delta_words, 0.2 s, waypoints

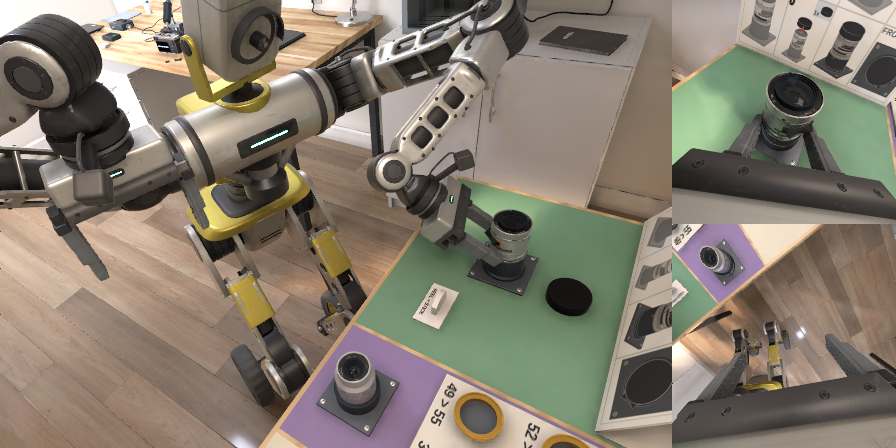R -251 321 357, 0 100 0, -81 0 -58, 110. L 196 521 502, 77 58 -26, -32 1 -95, 57. Base. Camera 1376, -8 66 74, 99 12 0

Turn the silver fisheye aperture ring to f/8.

R right 0 L near 5 ccw 13 close 2 B500500500
